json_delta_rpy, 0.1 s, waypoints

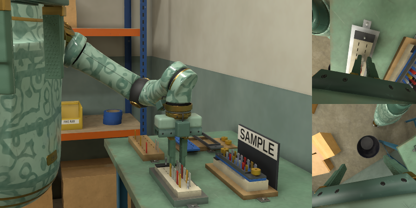R 341 -482 337, 0 0 -100, 0 100 0, 110. L 448 88 54, 0 0 -100, 92 40 0, 15. Base. Camera 528 -878 384, -14 97 -18, 99 14 1

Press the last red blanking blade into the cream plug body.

{"right": {"position": {"x": 0.1, "y": -0.1, "z": -0.4}}, "left": {"position": {"x": -0.7, "y": 0.7, "z": 10.6}, "rotation": {"roll": 0.0, "pitch": -0.2, "yaw": -0.2}}}
